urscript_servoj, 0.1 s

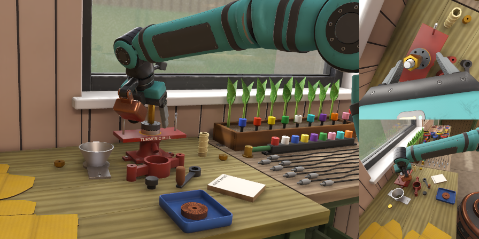R joints -24 19 83 -26 69 -106, 848 253 112, 32 -30 -90, -68 -74 0, 85. Camera -184 552 372, 91 -34 -23, -34 -94 7
servoj([-0.4206, 0.3264, 1.4563, -0.4474, 1.1995, -1.8455])
rq_move(58)

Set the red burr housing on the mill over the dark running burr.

servoj([-0.4201, 0.3172, 1.3701, -0.4333, 1.2850, -1.8891])
